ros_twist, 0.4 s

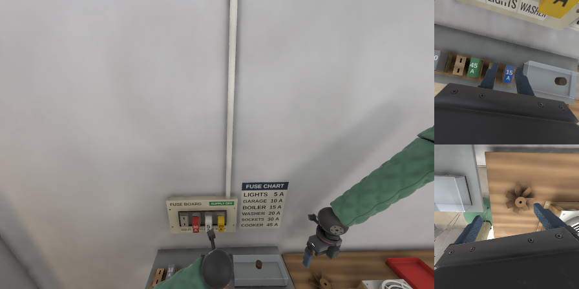R 413 -527 1024, 0 0 -100, 0 -100 0, 110. L 520 -129 1031, 58 -14 -80, -24 -97 0, 38. Camera 151 -31 1667, 90 -25 -35, -27 -96 0

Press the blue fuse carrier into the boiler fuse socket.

right_twist: {linear: {x: 0.000, y: 0.000, z: 0.000}, angular: {x: 0.00, y: 0.00, z: 0.00}}
right_gripper: {position: 0.110}
left_twist: {linear: {x: -0.011, y: -0.032, z: -0.100}, angular: {x: 0.15, y: 0.67, z: 0.00}}
left_gripper: {position: 0.038}
